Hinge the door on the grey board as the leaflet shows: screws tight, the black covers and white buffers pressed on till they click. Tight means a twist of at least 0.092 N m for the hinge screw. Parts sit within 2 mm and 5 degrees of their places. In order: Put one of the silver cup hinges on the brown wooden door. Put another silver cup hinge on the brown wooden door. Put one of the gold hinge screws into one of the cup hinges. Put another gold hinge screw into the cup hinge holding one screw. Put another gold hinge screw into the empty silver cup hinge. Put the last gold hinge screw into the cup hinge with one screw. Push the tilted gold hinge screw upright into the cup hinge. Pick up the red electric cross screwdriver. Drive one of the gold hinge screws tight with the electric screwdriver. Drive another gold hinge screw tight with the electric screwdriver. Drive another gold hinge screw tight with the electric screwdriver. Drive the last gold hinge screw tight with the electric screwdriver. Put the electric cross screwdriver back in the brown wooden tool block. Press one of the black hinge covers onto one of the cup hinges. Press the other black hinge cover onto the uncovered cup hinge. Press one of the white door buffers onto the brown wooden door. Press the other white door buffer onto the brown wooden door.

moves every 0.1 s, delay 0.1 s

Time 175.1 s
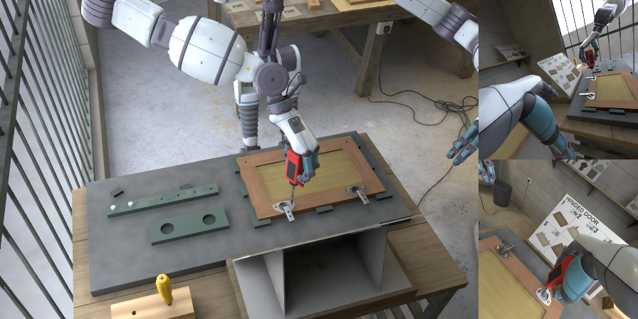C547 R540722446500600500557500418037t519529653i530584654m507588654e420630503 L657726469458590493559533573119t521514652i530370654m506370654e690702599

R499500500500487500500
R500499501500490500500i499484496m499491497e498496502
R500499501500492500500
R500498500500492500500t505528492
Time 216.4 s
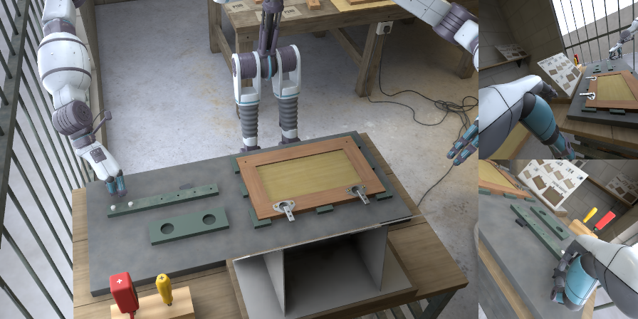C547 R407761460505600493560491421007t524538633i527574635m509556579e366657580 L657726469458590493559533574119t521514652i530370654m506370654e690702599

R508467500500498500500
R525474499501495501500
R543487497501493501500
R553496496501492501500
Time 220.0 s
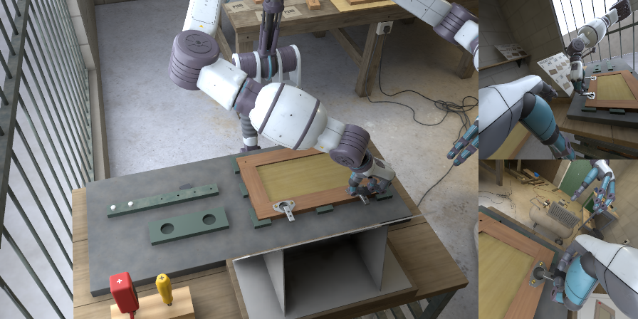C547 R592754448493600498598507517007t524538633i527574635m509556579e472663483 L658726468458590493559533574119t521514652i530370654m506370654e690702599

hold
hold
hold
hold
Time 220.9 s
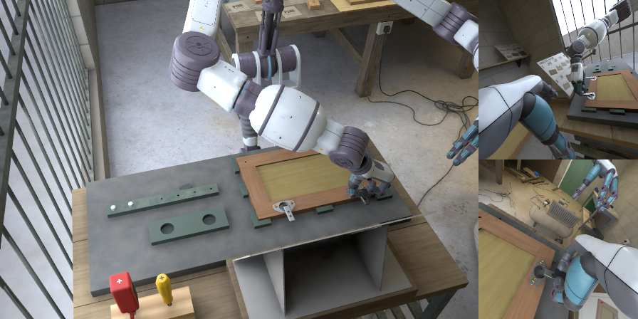C547 R592755448493600497598508517007t524538633i527574635m509556579e472663483 L657726468458590493559533574119t521514652i530370654m506370654e690702599

hold
R502503501500498499500
R503506502500497499500
R502507502500498499500
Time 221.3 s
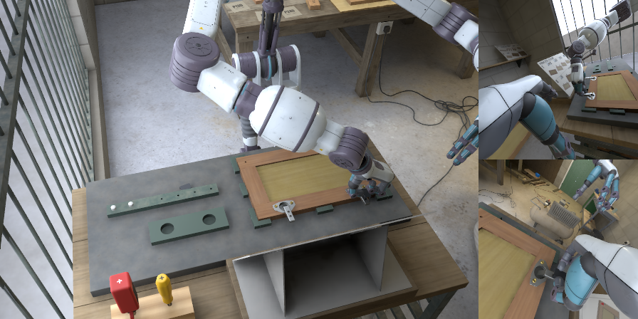C547 R592756449494600497598507519007t524538633i527574635m509556579e473665483 L657726469458590493559533574119t521514652i530370654m506370654e690702599

R501504501
R500503500
R499503500
R498502500
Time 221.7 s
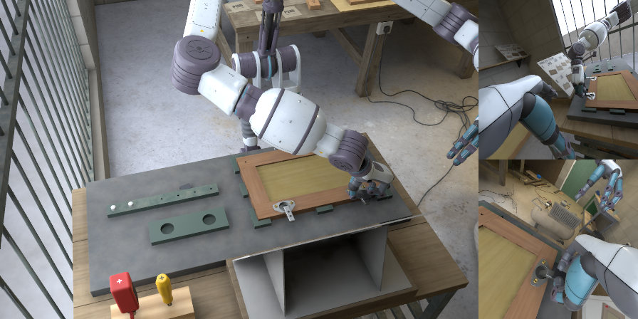C547 R593758449495600497598506520007t524538633i527574635m509556579e473666483 L657726469458590493559533574119t521514652i530370654m506370654e690702599

R498501499
R498500499501500496500
R498501499502499491500
R498502499503499490500
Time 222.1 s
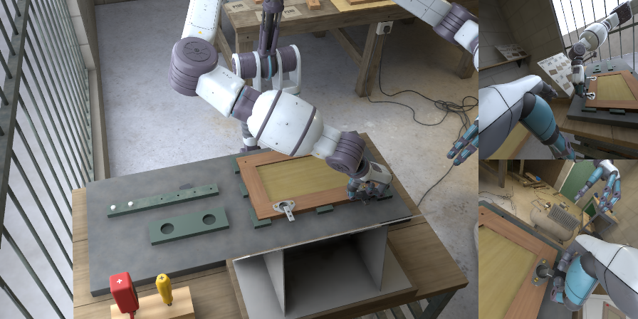C547 R592758449501600498598500521007t524538633i527574635m509556579e469670484 L658726469458590493559533574119t521514652i530370654m506370654e690702599

R498502499503500491500
R499502499
R500504500
hold
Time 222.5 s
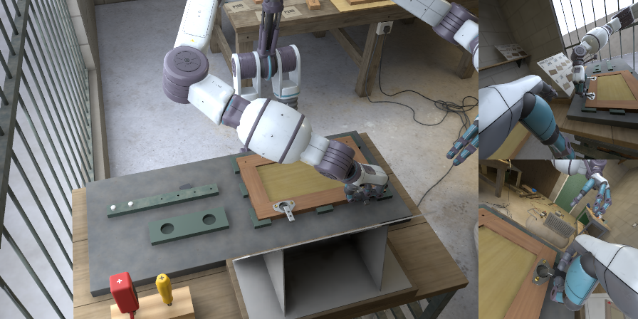C547 R592759449509600501597492521006t524538633i527574635m509556579e466675486 L657726469458590493559533574119t521514652i530370654m506370654e690702599

R500503500
R500501500500500499500
hold
hold
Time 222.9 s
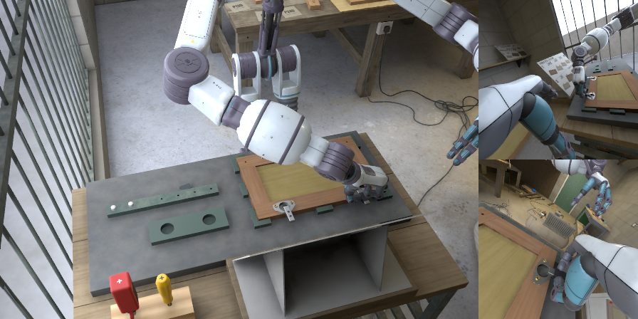C547 R592760449509600501597491521006t524538633i527574635m509556579e465676486 L657726468458590493559533574119t521514652i530370654m506370654e690702599

R500501500t502509496i501491496
R500503500t503512495i502489494
R500504500t502512495e502498499
R500505500t502513496i502488495e502499499
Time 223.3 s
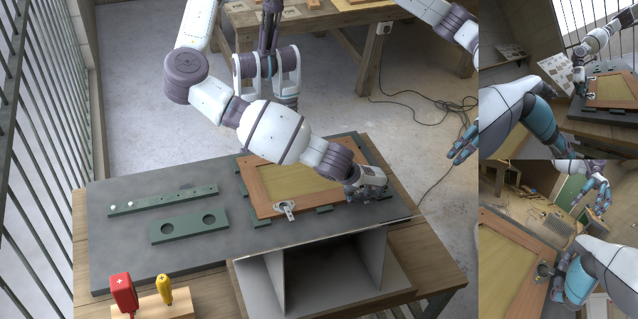C547 R592760448510600501597491521006t525538632i527574635m509556579e466676486 L657726469458590493559533574119t521514652i530370654m506370654e690702599

R500507500
R500508500
R500509500
R500509500
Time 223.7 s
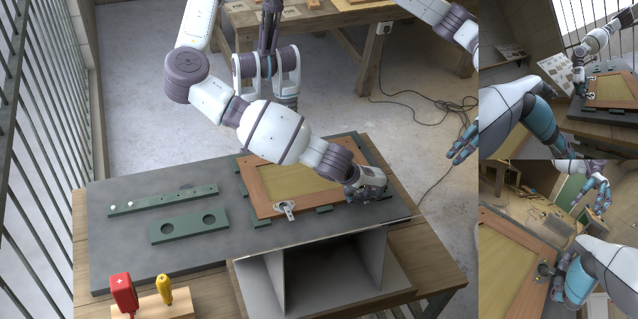C547 R592761448510600501597490521005t524539632i527574635m509556579e466676486 L657726469458590493559533574119t521514652i530370654m506370654e690702599

hold
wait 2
R500505500
R500502500
R500500500
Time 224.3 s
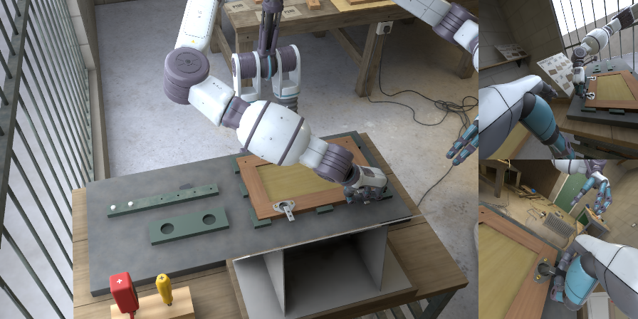C547 R592761448510600501597490521005t524539632i527574635m509556579e466676486 L657726469458590493559533574119t521514652i530370654m506370654e690703599

R501499500
R501498500
hold
R501498500t502511496i503487493
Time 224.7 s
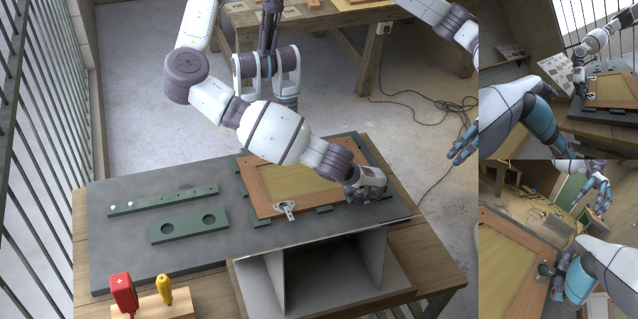C547 R592760448509600501597491521005t524539632i527574636m509556579e466676486 L657726468458590493559533574119t521514652i530370654m506370654e690702599

hold
hold
R500499501t500506498i500493497
R500500501t499500500i499500500
R500499501i499501500
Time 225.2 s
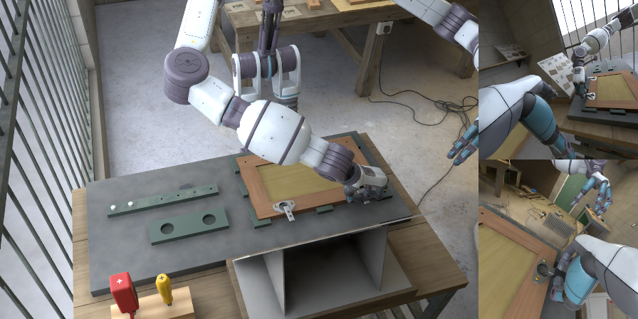C547 R592760448509600500597491521006t525538633i527573636m509556579e466676486 L657726468458590493559533573119t521514652i530370654m506370654e690702599

R500497500t500500499i500501500
R500495500t500500499i500501499
R500493500t500499499i500501499
R500488501t500495501i499505500m500500501
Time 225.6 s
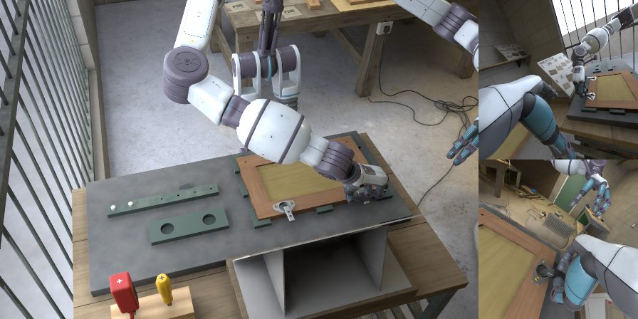C547 R592758448510600500597491521008t524537633i527575636m509556579e465675486 L657726468458590493559533574119t521514652i530370654m506370654e690702599

R498484501t500499501i499504500m500499506e496488498
R488478501t500497501i499506500m500498509e487483500
R476477502t500495500i499507499m500498509e476484503
R461484503t500491501i499509499m499500507e464491507
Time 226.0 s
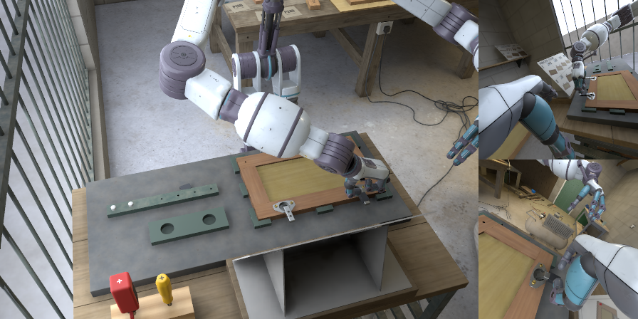C547 R589750449509600500597491521013t524534633i526581636m509554586e459668486 L658726468458590493559533573119t521514652i530370654m506370654e690702599

R449496504501499500500m499500505e456498510
R444501503t500497500e454500513
R445500502501499500500t500501499m500500502e455499516
R446499503t500501499e457499518
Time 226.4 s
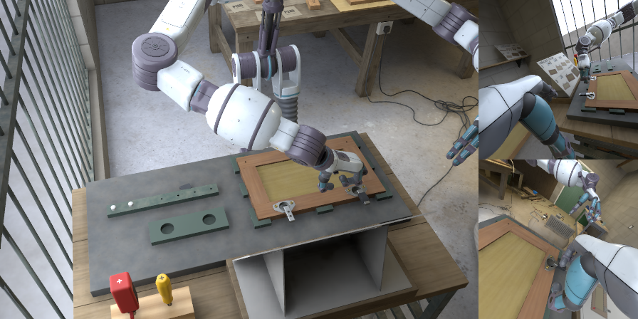C547 R567747450510600500597491521025t524526634i525589635m508554592e439667492 L657726468458590493559533574119t521514652i530370654m506370654e690702599

R445502504501499501500e458500519
R445501504501498501500e460499520
R445501504e462498522
R445500503e463498524
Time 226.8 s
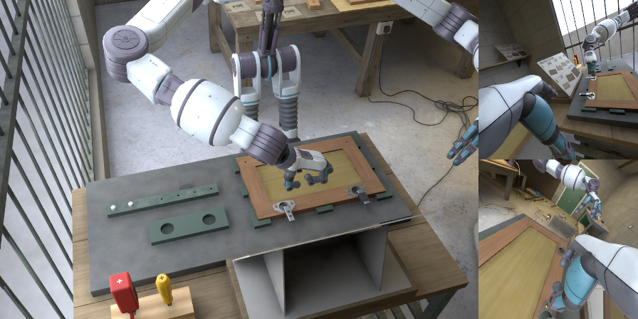C547 R544747452509600501597491523024t524527633i525589635m508554593e420666501 L657726469458590493559533574119t521514652i530370654m506370654e690702599

R444501503501499501500e465498524
R445501504e467498524
R446500503e469497525
R445500503501499500500e471496525
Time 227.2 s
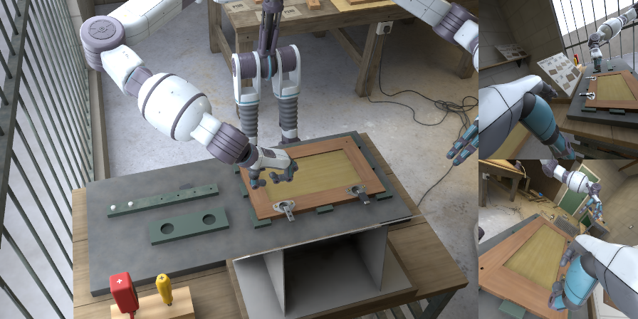C547 R519747454509600501597491524024t524527633i525589635m508554593e405665513 L657726469458590493559533574119t521514652i530370654m506370654e690702599

R445501503501498500500e473496525
R445502503e475497525
R445500503e476495525
R445500503501499501500
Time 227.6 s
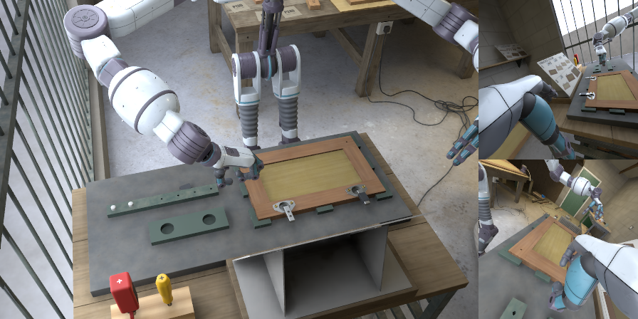C547 R495747455510600502596490526024t524527633i525589635m508554593e393663524 L657726468458590493559533574119t521514652i530370654m506370654e690702599

R445501503
R446500502500499501500
R448504503
R458514502501499501500
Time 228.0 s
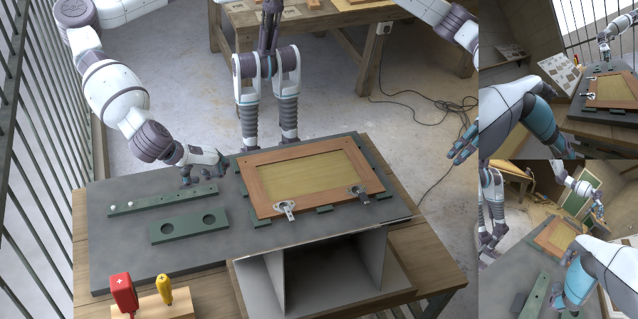C547 R471748457509600502596491527024t524527633i525589635m508554593e385662535 L657726468458590493559533574119t521514652i530370654m506370654e690702599

R471522502e497501505
R486523500e501502499
R496517499e502503498
R500510500e502502497
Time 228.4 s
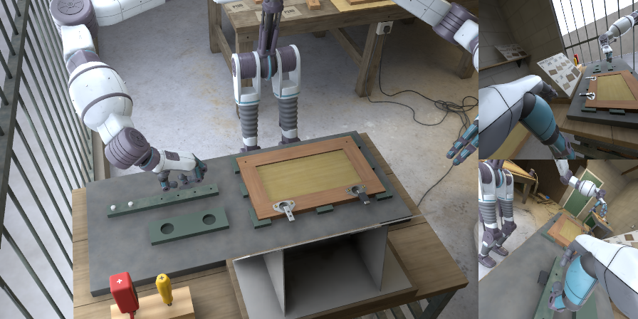C547 R460756458509600503596491528024t524527633i525589635m508554593e384663536 L657726468458590493559533574119t521514652i530370654m506370654e690702599

hold
hold
hold
R500505506
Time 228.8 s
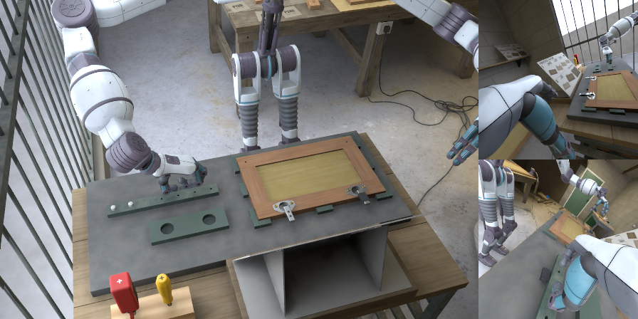C547 R460757458508600503596491528024t524527633i525589635m508554593e384663536 L657726469458590493559533573119t521514652i530370654m506370654e690702599

R499510512
R498512515
R498512514
R499511509
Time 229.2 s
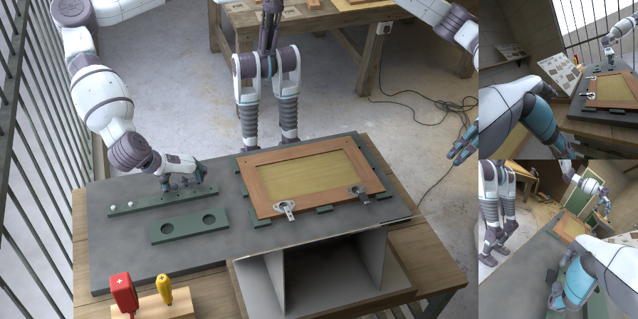C547 R460761463508600503596491528024t524527633i525589635m508554593e383664539 L657726468458590493559533574119t521514652i530370654m506370654e690702599

R499510504
R500510501
R500509500
R500505499
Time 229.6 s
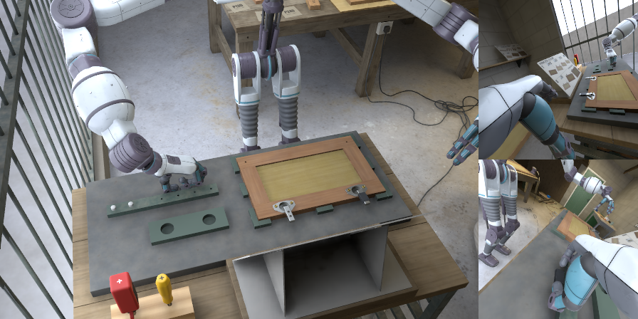C547 R459766465508600503596491528024t524527633i525589635m508554593e383665538 L657726468458590493559533574119t521514652i530370654m506370654e690702599

hold
Rt500501500i500498500
Rt500505500i501495500
hold
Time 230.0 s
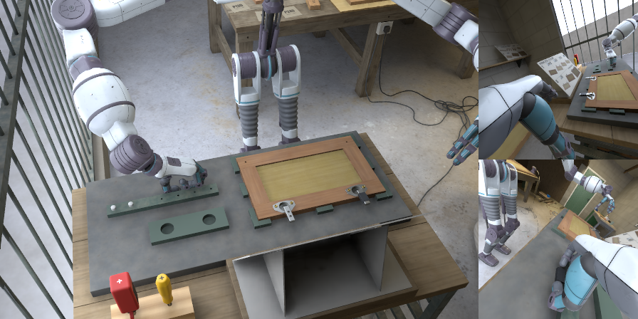C547 R459766464508600502596492527023t524528633i525588635m508554593e383665538 L657726469458590493559533574119t521514652i530370654m506370654e690702599

Ri501495500
Ri500495500
R501501501i500495500
Rt500499500i499500500
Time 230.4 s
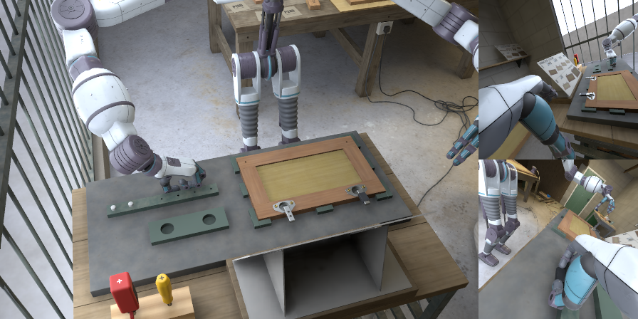C547 R459766464508600502596492527016t525531633i526582635m508554593e383665538 L657726469458590493559533574119t521514652i530370654m506370654e690702599

Rt500501500i500499499m500500499
Rm500500496
Rt500502500i500498499
Rm500500496
Ri500498500m500500497
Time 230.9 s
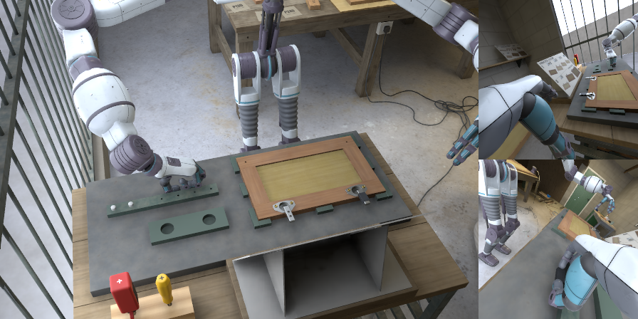C547 R459766464508600502596492528016t525532633i526581635m508554589e383665538 L657726469458590493559533574119t521514652i530370654m506370654e690702599

Rm500500497
hold
R501499500
R501497500
R500494500
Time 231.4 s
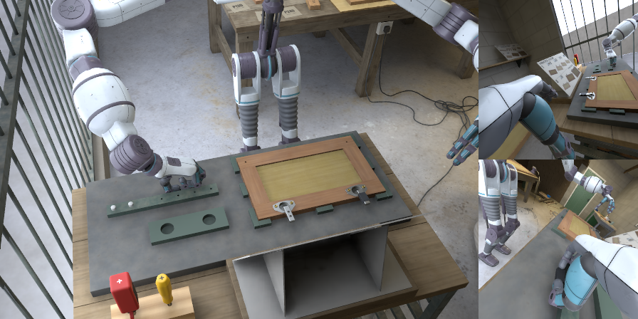C547 R459766464508600503596491528015t525532633i526581635m508554586e383665538 L657726469458590493559533574119t521514652i530370654m506370654e690702599

R500491500t500502499i501497499
R500487500
R502483499
R510479499500503500500
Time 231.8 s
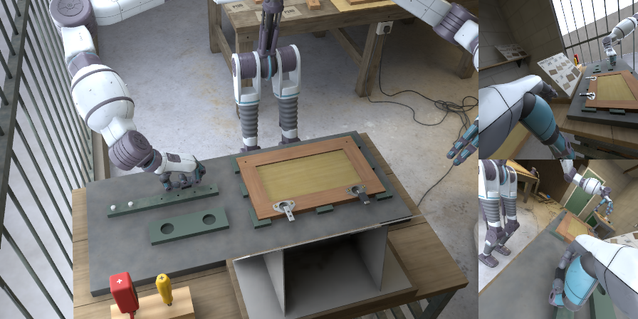C547 R460759464508600502596491527014t525533633i526581635m508554586e382663540 L657726469458590493559533574119t521514652i530370654m506370654e690702599

R519478500500507500500
R528486502500512500500
R535495503500516500500e499494501
R538499503500517499500e500496500
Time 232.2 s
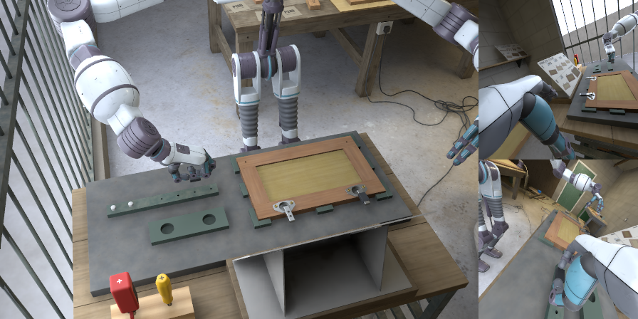C547 R471754465508600501599492511014t525533633i526581635m508554586e381661541 L657726469458590493559533574119t521514652i530370654m506370654e690702599

R538499503499517499500
R537502504500518499500
R538501504500518499500
R538499503499518499500
